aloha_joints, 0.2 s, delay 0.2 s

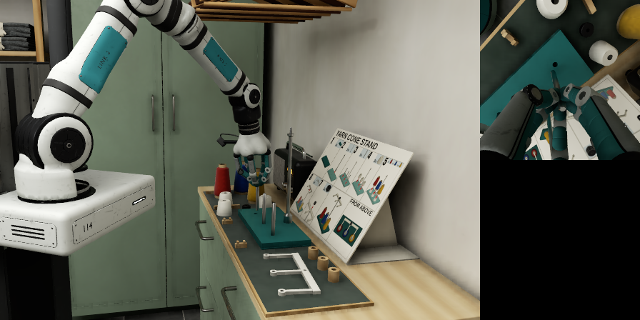R joints -64 27 103 -1 38 38, 321 526 129, 10 19 -98, 88 43 18, 4, tips 0 -8 146, 9 -3 147, 7 8 146, -6 8 146, -9 -3 146. Torso joints 661. Base. Camera 691 -740 463, -31 93 -20, 95 32 1
[-1.112, 0.469, 1.795, -0.013, 0.659, 0.655, 0.02, 0.000, -0.008, 0.146, 0.009, -0.003, 0.147, 0.007, 0.008, 0.146, -0.006, 0.008, 0.146, -0.009, -0.003, 0.146, 0.661, 0.000, 0.000, 0.000]

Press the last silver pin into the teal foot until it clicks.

[-1.125, 0.490, 1.777, -0.001, 0.653, 0.640, 0.17, 0.000, 0.016, 0.128, -0.026, 0.011, 0.114, -0.016, -0.018, 0.117, 0.013, -0.021, 0.116, 0.026, 0.006, 0.115, 0.661, 0.000, 0.000, 0.000]
